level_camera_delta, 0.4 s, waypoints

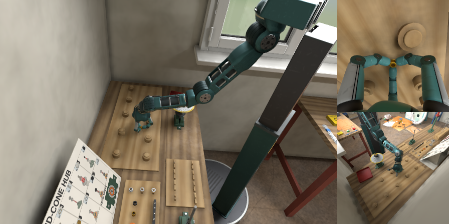R -62 907 870, 0 100 0, 61 0 -79, 15, tips 0 -15 137, 14 8 137, -14 8 137. Base. Camera 914, 7 66 75, 99 -11 0

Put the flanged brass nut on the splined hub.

R500500500500500500485t500504498i493496496m507497496 B500500500
